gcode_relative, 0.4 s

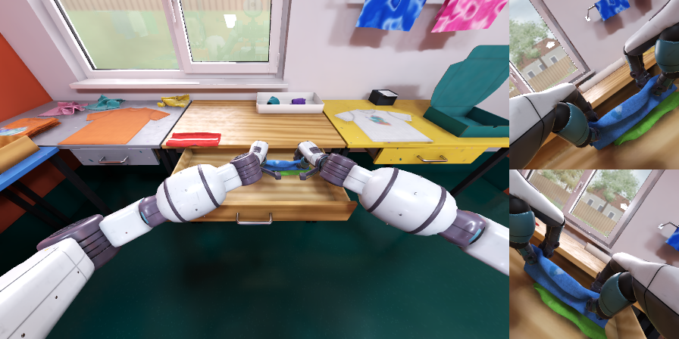R 854 -196 740, 49 9 -87, 86 14 50, 1, tips 23 43 154, 31 65 155, 5 65 154. L 855 -29 740, 49 -7 -87, -86 15 -49, 0, tips 21 -46 154, 30 -66 155, 5 -67 155. Base. Head 0 42. Camera 266 0 1220, 74 0 -67, 0 -100 0

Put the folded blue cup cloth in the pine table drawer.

T1 G91 G1 X-2.9 Y0.1 Z-12.7 A0.0 B0.9 C0.0 S0.0
T2 G91 G1 X-3.4 Y0.3 Z-12.2 A0.0 B0.9 C0.0 S0.0
